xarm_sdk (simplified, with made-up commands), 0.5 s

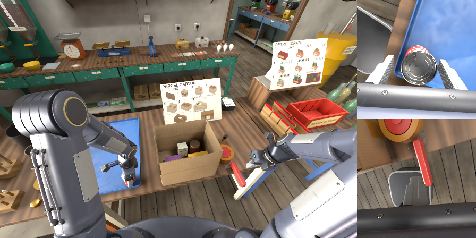R 372 -326 973, 17 26 -95, 0 -96 -26, 0. L 359 249 885, -9 18 -98, 89 46 1, 78. Base. Head 0 45. Camera 54 -1 1593, 71 0 -71, 0 -100 0
right.set_servo_cartesian([372.3, -326.0, 972.7, -164.6, -9.4, -2.4])
right.set_gripper_position(0)
left.set_servo_cartesian([358.9, 249.4, 884.7, 179.5, -11.6, 117.7])
left.set_gripper_position(601)
base.move(0.0, 0.0, 0.0)
head.move(0.0, 45.0)

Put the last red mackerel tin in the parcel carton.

right.set_servo_cartesian([372.1, -325.8, 972.8, -164.6, -9.4, -2.4])
left.set_servo_cartesian([359.2, 249.4, 883.3, 179.4, -11.5, 117.7])
left.set_gripper_position(377)
